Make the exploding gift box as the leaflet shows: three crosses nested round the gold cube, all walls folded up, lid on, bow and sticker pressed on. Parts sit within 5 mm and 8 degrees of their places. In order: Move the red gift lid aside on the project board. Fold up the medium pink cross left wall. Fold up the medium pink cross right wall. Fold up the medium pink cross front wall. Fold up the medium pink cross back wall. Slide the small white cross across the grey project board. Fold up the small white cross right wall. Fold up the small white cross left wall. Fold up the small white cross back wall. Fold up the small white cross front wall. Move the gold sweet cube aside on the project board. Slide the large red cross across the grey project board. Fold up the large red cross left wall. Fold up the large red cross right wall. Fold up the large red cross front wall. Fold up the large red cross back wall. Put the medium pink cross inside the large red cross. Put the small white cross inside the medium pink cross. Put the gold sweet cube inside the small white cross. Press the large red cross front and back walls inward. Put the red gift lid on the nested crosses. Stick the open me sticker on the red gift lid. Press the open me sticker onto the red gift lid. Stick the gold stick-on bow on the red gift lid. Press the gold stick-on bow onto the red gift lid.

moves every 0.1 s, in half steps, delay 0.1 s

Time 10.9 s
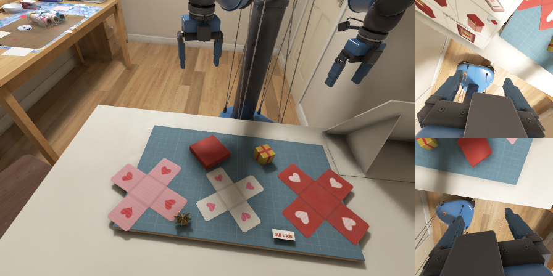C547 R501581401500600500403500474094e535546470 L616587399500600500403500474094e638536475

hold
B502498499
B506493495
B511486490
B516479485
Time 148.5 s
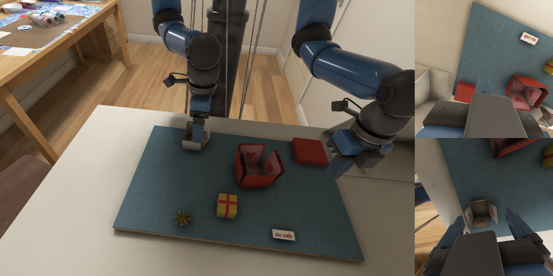C547 R502612365500600499490499400094e474565439 L585605323500600500400500494000e579558402

hold
hold
hold
R500500500
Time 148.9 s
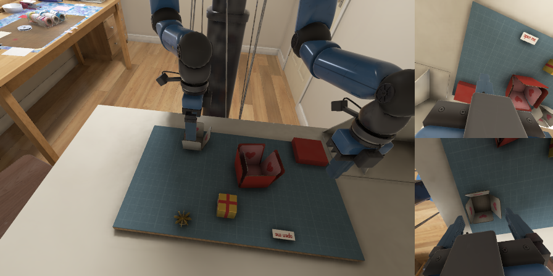C547 R499613367500600499490499401094e472565442 L585605323500600500400500494000e579558402

hold
R498510501
R499526498
R499534498
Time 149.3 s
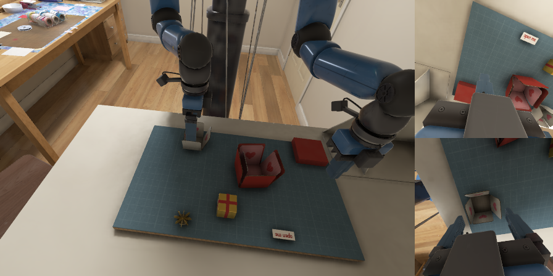C547 R499614367500600499490499401094e472565442 L585605323500600500400500494000e579558402

R499528498
R500518500
hold
hold
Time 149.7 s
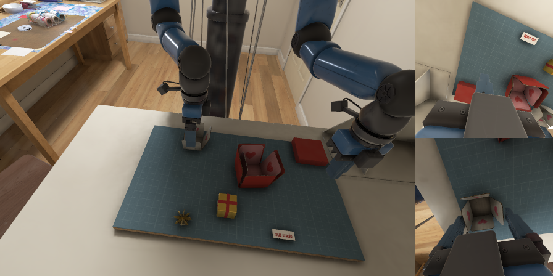C547 R499620366500600500490500401094e472565442 L585605323500600500400500494000e579558402

R500498500500500500464
hold
R500500500
hold
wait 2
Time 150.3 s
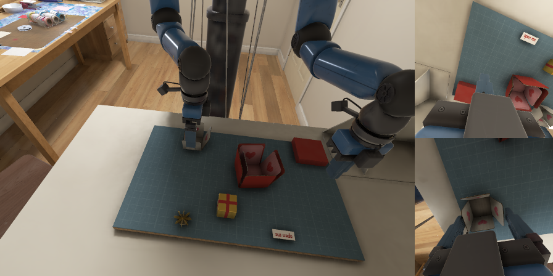C547 R499620366500600500490500401094e472565442 L585605323500600500400500494000e579558402

hold
hold
hold
hold
R500484500
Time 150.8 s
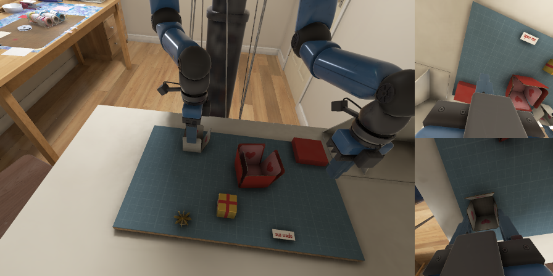C547 R499620367500600500490500401060e472565442 L585605323500600500400500494000e579558402

R505466497
R532444480500498500500
R562430459500496500500
R580428450501494502500
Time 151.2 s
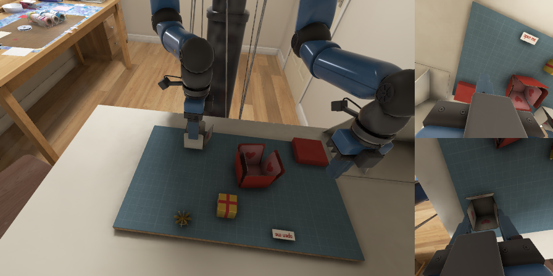C547 R502613365500600499490499400060e473565439 L585605323500600500400500494000e579558402

R588436448503490501500
R591446446502490499500
R595458444499490498500
R598476442499488498500
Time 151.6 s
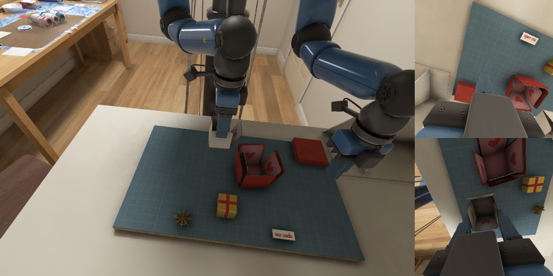C547 R520599353499600500497500400060e484559422 L585605323500600500400500494000e579558402

R596492443500488500500
R577506453500492500500
R554512466499494498500
R526508481
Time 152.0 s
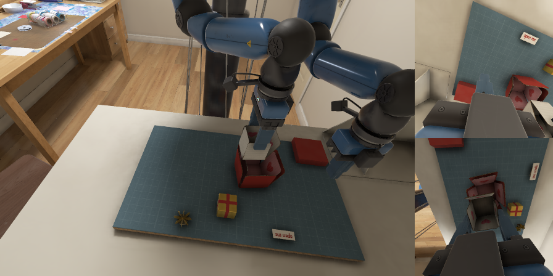C547 R540596341499600501505501400060e498549407 L585605323500600500400500494000e579558402

R506502494
hold
hold
hold
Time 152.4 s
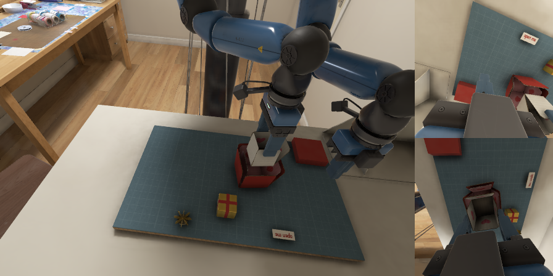C547 R544597339500600500506500400060e500546405 L585605323500600500400500494000e579558402

hold
hold
R502500499
R500500500
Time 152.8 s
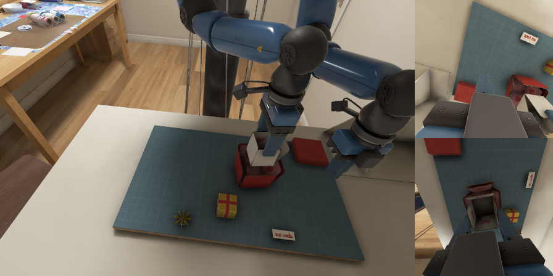C547 R544597339500600500506500400060e500546405 L585605323500600500400500494000e579558402

hold
hold
R500500500
R500510500
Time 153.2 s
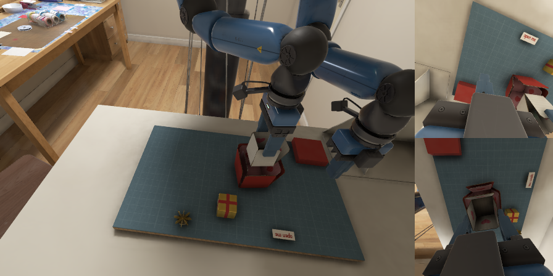C547 R544597339500600500506500400060e500546405 L585605323500600500400500494000e579558402

R500526500
R500542500
R500552500
R498556501
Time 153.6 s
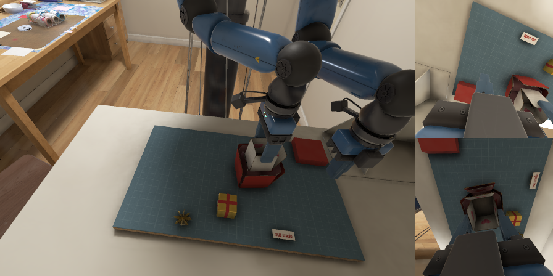C547 R544605339500600500506500400060e500546405 L585605323500600500400500494000e579558402

R498554501
R497548499
R496536500
R496524500
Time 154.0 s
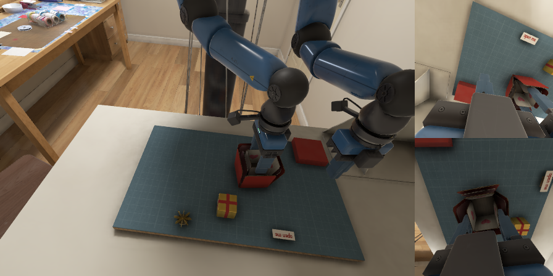C547 R544616339500600500506500400060e500546405 L585605323500600500400500494000e579558402

R496516500
R498510501500500500506
hold
hold
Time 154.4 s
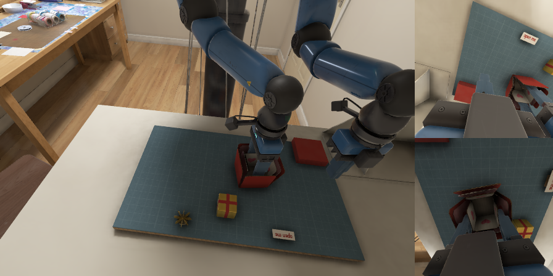C547 R543619339500600500506500400060e500546404 L585605323500600500400500494000e579558402

hold
hold
hold
hold
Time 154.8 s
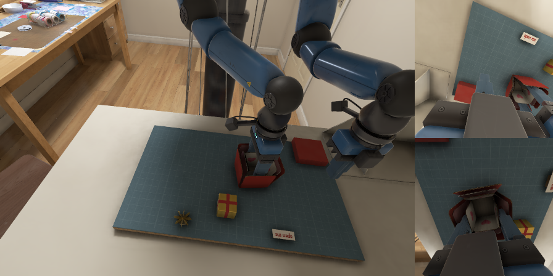C547 R543619339500600500506500400066e500546404 L585605323500600500400500494000e579558402

R498498501
hold
hold
hold
R500480500
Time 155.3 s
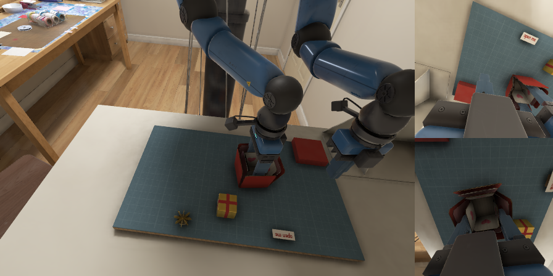C547 R543619339500600500506500400066e500546404 L585605323500600500400500494000e579558402

R500462500500500500462
R501472502
R499496503
R501518502
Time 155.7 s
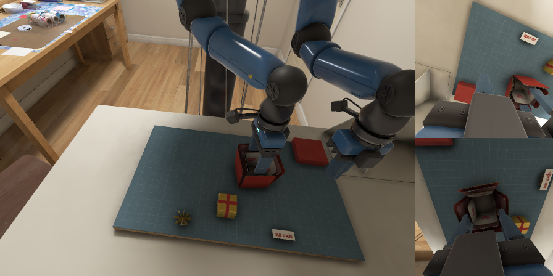C547 R543614339500600500506500400062e499547405 L585605323500600500400500494000e579558402

R500532500500500500506
R499528503500500500500
hold
L502504495502500499500
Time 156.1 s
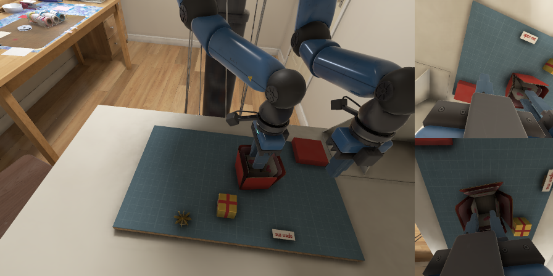C547 R543616339500600500506500400028e500546404 L585605324500600499400500494000e579558402

hold
hold
hold
hold
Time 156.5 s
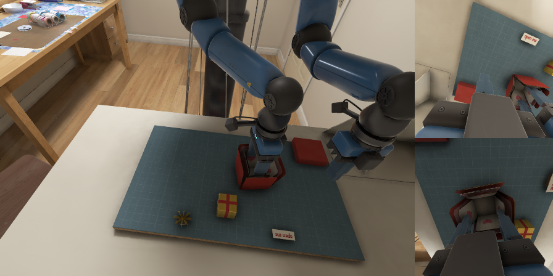C547 R543620338500600501506501400061e500546404 L585606323500600501400500494000e579558402

hold
hold
hold
hold
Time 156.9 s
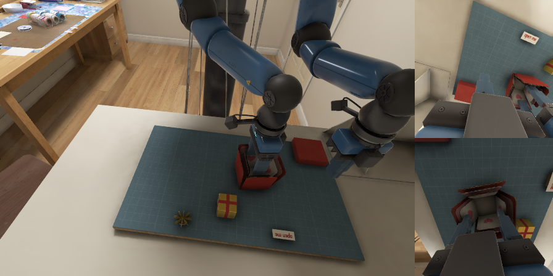C547 R543619339500600500506500400061e500546405 L585605323500600500400500494000e579558402

hold
R500464500
R496432502 L495494498500506500540
R475442505 L472480481500530500540
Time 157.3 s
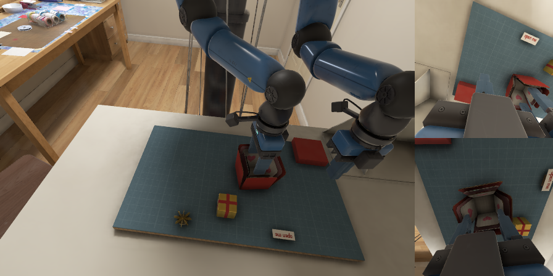C547 R543614339500600500506500400061e499547405 L585605323500600500400500495000e579558402

R454470507 L443466463500556500540
R444484506 L420464457500566500540
R443484504 L406472465500568500540
R444484506 L396480477500568500540
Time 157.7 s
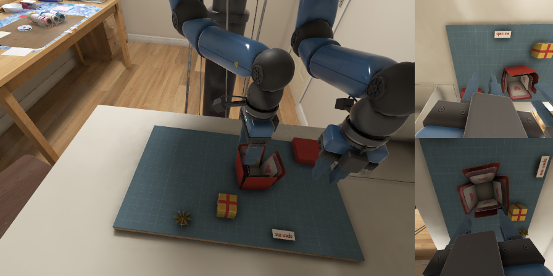C547 R533607340500600500506500400061e494551409 L571599316500600500407500536033e575554395

R445484507 L391488484500568500500
R446482509 L390500490500568500500
R446482509 L390512494499568503500
R445484507 L394530499499568503500
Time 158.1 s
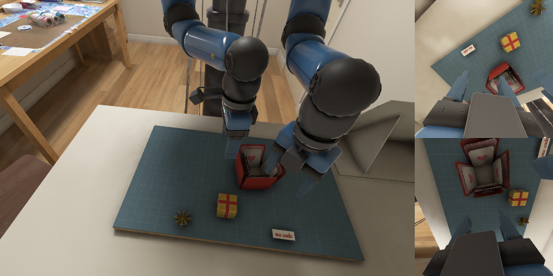C547 R521603341500600500506500400061e488555413 L547598312501600500438500578066e565550389

R446486505 L404544500498568501500
R446484505 L419562499500568500500
R447484506 L436574499501564502500
R457486505 L459570500499552503500
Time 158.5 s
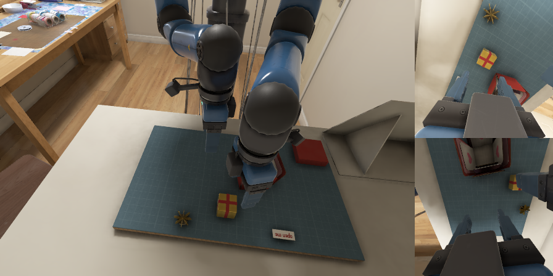C547 R509600343500600500506500400061e482557416 L527609312501600501486500599066e556546386

R472490504 L481558499498538501500
R486496503 L495532498498520501500
hold
L502500499
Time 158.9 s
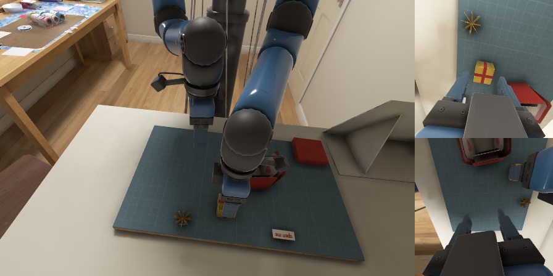C547 R503598343500600500506500400061e480558418 L522619311500600500510500600066e552543383

hold
R500498500500498500500
L501500502500502500500
L501502502
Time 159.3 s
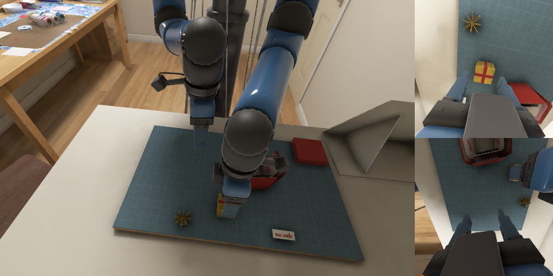C547 R503598343500600500507500400061e480558417 L523619311500600500510500599066e553543384

L501514502
L500524500
L500526500
L500522500
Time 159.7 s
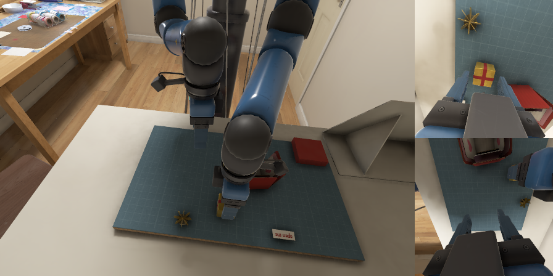C547 R503598343500600500507500400061e480558417 L523623311500600500510500599066e552542383

L501514502
hold
hold
L498498501500500500474
hold
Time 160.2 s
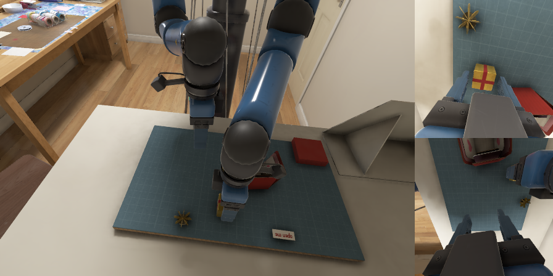C547 R503598343500600500507500400061e480558417 L523626312500600500510500599066e552541382

hold
hold
hold
hold
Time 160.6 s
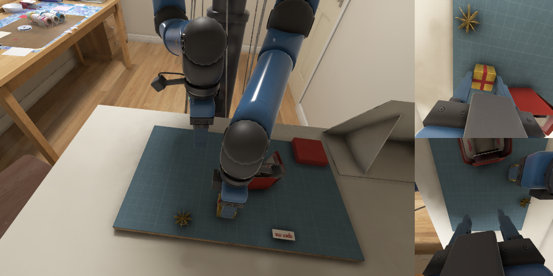C547 R503598343500600500507500400061e480558417 L522625312500600500510500599045e552541382

hold
L501500502500500500494
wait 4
L502500499
hold
hold
hold
L501484502
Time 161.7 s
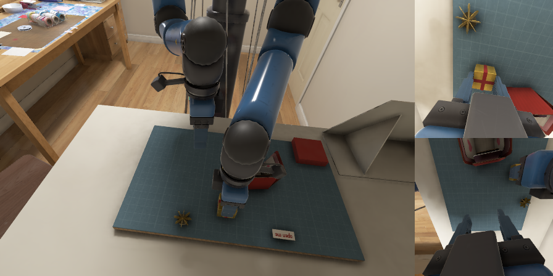C547 R503598343500600500507500400061e480558417 L523626312500600500510500599045e552541382

L503464501
L509434509500498500500
L518410520500496500500
L533404535500494500500
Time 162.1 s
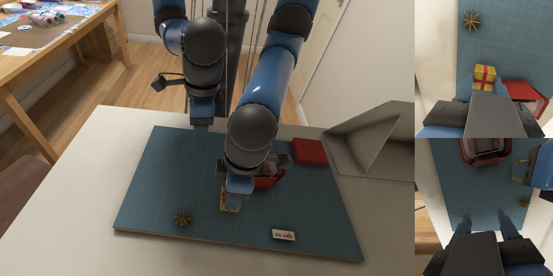C547 R503598343500600500507500400061e480558417 L524615313500600499509501600045e554545386

L549408548502490499500
L565446565502486499500
L575502582502482499500
L566524583502484499500
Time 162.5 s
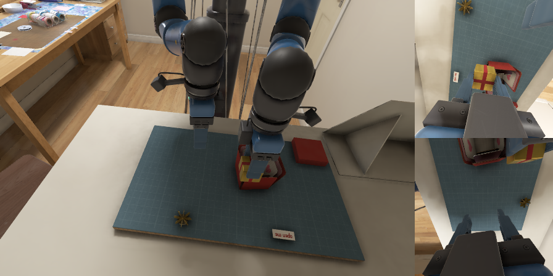C547 R503598343500600500507500400061e480558417 L536600325500600499501501600045e561554397

L546512568502490499500
L524502544502494499500
L508500519
hold
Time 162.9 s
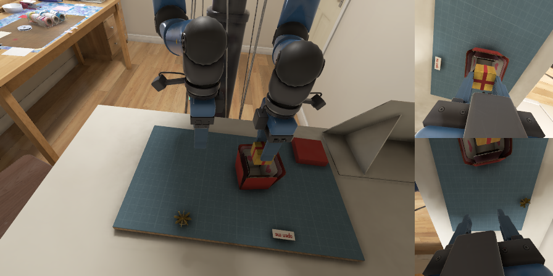C547 R503598343500600500507500400061e480558417 L544602338500600500494500600045e567561412

hold
hold
hold
L501522502
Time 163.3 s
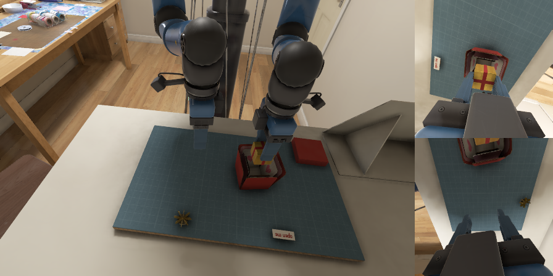C547 R503598343500600500507500400061e480558417 L544603337500600500494500600045e567561412

L501544502
L500558500
L499564498
L498564501
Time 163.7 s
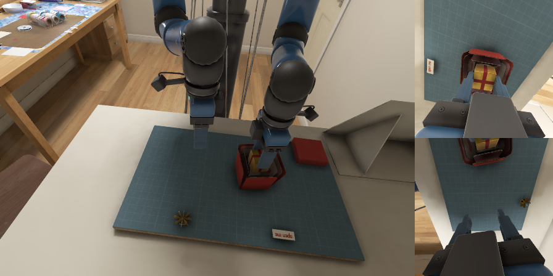C547 R503598343500600500507500400061e480558417 L544613338500600500494500600045e568562413

L496556502
L496538500
L496522500498500501510
L498510501498500501505
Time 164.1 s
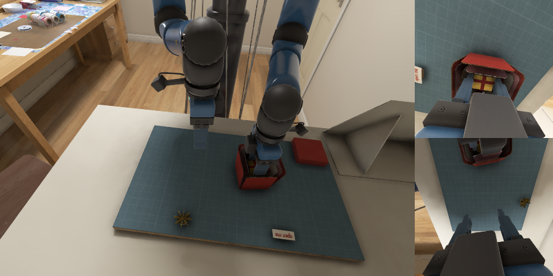C547 R503598343500600500507500400061e480558417 L544624337500600500494500600045e568562414

L499502503500500500500
hold
hold
hold
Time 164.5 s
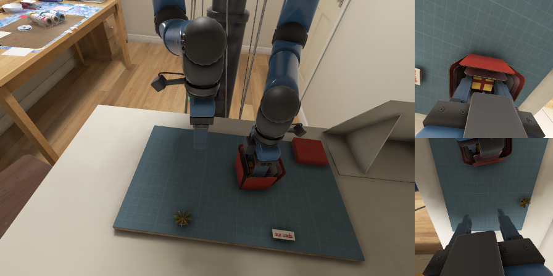C547 R503598343500600500507500400061e480558417 L543624338500600500494500600050e568562414

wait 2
L500480500
L500458500
L500436500
R504500503500506500460 L501422497501496502460
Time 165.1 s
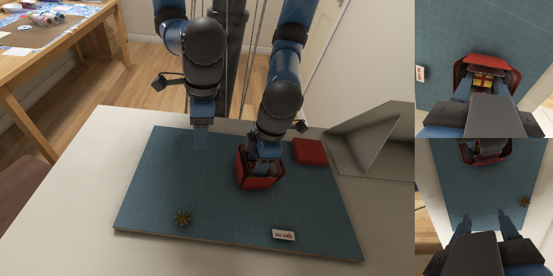C547 R503598343500600500507500400061e480558417 L543620338500600500494500600050e568562414

R522506515501528493460 L506418478501474506460
R542512527503550485460 L512422459502450512460
R549510530505560484500 L517436452502438517460
R550506532507562483460 L521456452505438518471
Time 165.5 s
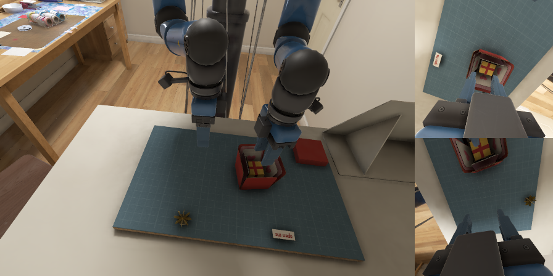C547 R508599346506600500486501401052e480559420 L545603333495600499474499597029e568560409

R550504532508562482462 L523476455508438519500
R547502531511562483500 L524492460510438518500
R546504530514562483500 L519508464511440517500
R548510529515562482500 L514520467512440518500
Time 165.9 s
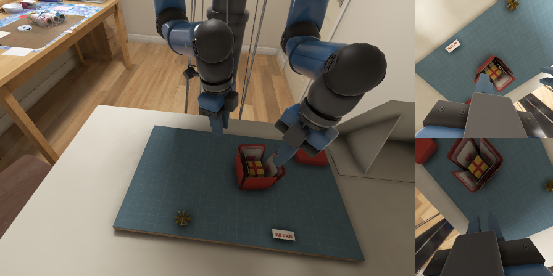C547 R519600353518598501443511419017e479561425 L550596323481598499433488573000e571557401

R551518522518560483500 L507532476514440517500
R553526519520560482500 L498542483517440518500
R558538514523560483500 L484552491520440519500
R558548507523558483500 L474558498519444517500
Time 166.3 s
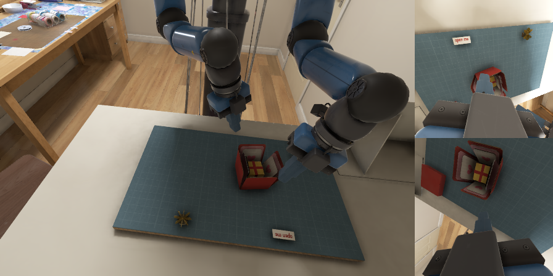C547 R530604358531595502415529455000e479562429 L551603317468595499411471534000e574556397

R551548502517546486500 L471552505517454514500
R538540498513532491500 L471538509512468509500
R521522497507518496500 L481520508506484506500
L495506503
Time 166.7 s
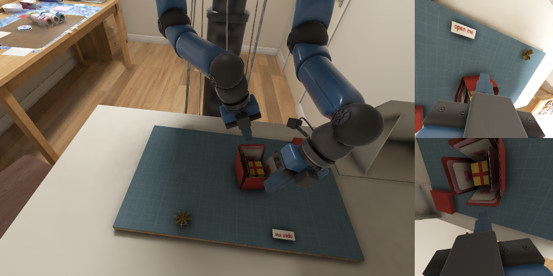C547 R541615359541591503409541492000e480562429 L545614318459591498409459497000e574556399

R500500500499500498500
hold
hold
R500502491 L499504510
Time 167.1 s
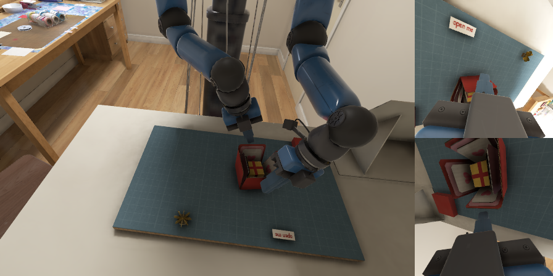C547 R542615359542591502410542495000e480562429 L545615318458591498410458495000e574556399

R499506482 L499506519
R500504479 L500504521500498500500
R502500478 L501500518
R502498478 L499500514
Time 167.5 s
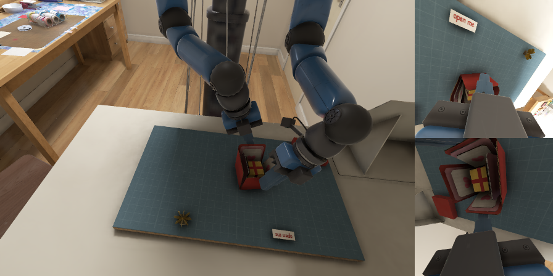C547 R542616356542591503410542495000e481561426 L544616321458591497410458494000e574558402

R501500481 L499500507
R501500481 L499500507
R501500486 L500500512
R501498493
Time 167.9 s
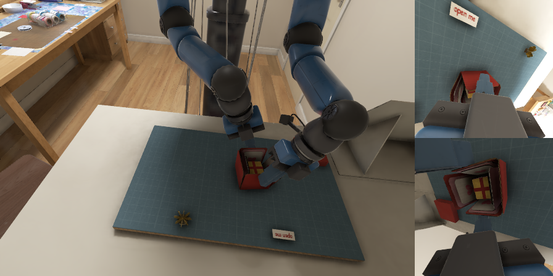C547 R542616352542591503410542495000e483560422 L544616323458591497410458494000e574559405

hold
hold
R500500500
R499500503 L499500498
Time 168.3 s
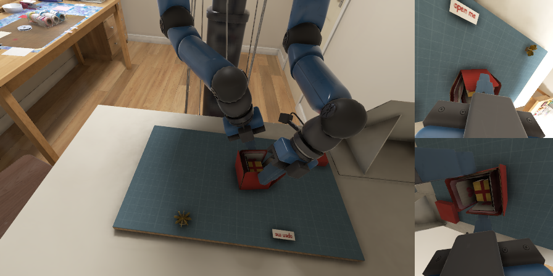C547 R543616351542591502410542495000e483559421 L544616324458591497410458494000e574559406

R499500514 L501500486
R491496525 L510494476
R458472514500500504500 L545472491501500493500
R424454491500500509500 L581452519500500488500
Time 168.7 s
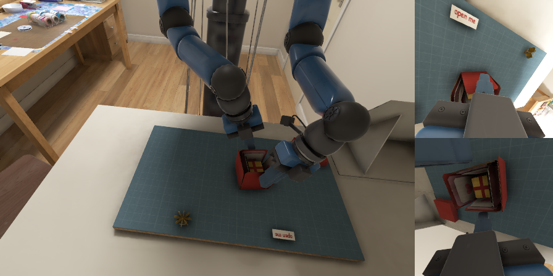C547 R542616353542591502410542494000e482560424 L545616321458591497410458494000e574558403

R424474453499500510500 L590468556500500488500
R440510423500500509500 L579498582501500490500
R471526422500500509500 L552524574
R500524441 L525538550
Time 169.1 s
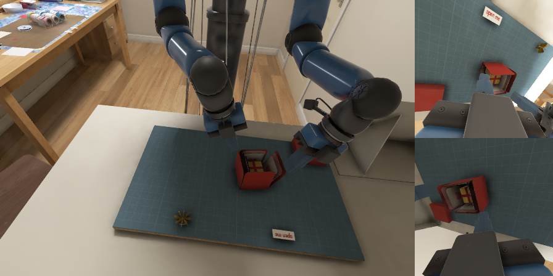C547 R527612344536593502407537494000e480559419 L563610332465594497406465494000e578562413

R508514468 L508528527
hold
R498500501
hold
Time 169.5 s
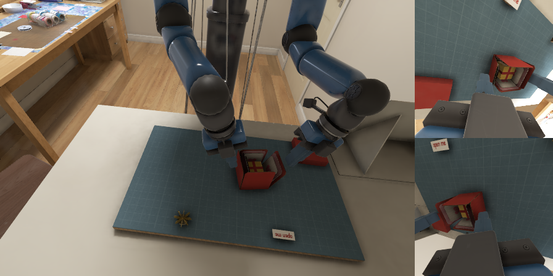C547 R527615336534594502406534495000e482555411 L566615339466594498406466494000e578564420

hold
hold
R509504500500498500500 L493504499
R516506500 L482508501
